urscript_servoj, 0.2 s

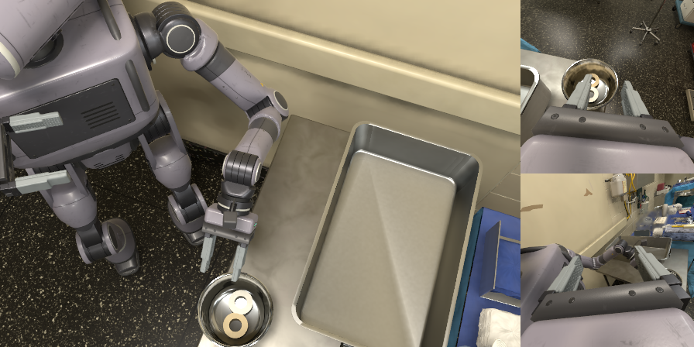R joints 59 31 -23 143 -95 61 24, 274 -17 444, 15 98 -11, 98 -16 -6, 94. L joints 23 32 -19 122 -133 73 -3, 490 154 171, 62 -51 -59, -66 -75 -4, 54. Torso joints 381. Camera 749 127 1136, -39 17 -90, 41 91 -1
servoj([1.0337, 0.5421, -0.4095, 2.5033, -1.6649, 1.0602, 0.4148]) # right
rq_move(0) # right
servoj([0.4071, 0.5591, -0.3317, 2.1341, -2.3217, 1.2763, -0.0443]) # left
rq_move(109) # left
set_torso([0.381])

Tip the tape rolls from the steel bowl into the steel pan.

servoj([1.0326, 0.5423, -0.4091, 2.5036, -1.6642, 1.0597, 0.4138]) # right
servoj([0.4430, 0.4693, -0.4392, 2.0585, -2.4344, 1.2864, 0.0059]) # left
rq_move(129) # left
